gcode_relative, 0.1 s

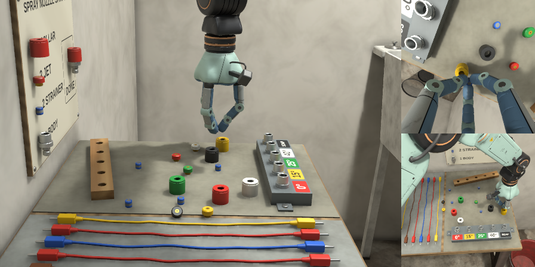R 397 -379 55, 1 0 -100, 98 21 1, 6, tips 0 -9 146, 11 6 146, -10 6 146. Camera 229 575 373, 19 -92 -33, -98 -21 2

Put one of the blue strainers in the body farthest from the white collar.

G91 G1 X-22.6 Y-2.1 Z4.0 A0.0 B0.0 C0.0 S0.0
